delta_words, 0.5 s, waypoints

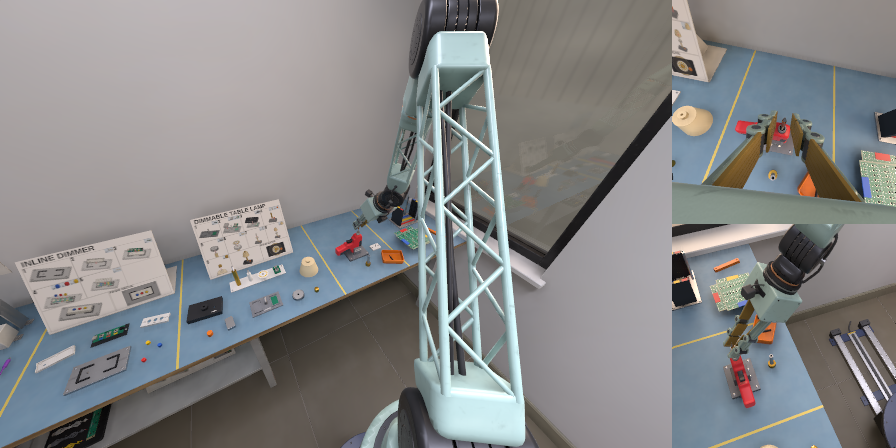R 118 667 909, -30 81 50, 86 0 52, 28. Camera 866, 0 59 81, 100 0 0

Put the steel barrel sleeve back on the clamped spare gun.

R right 24 down 1 near 42 cw 1
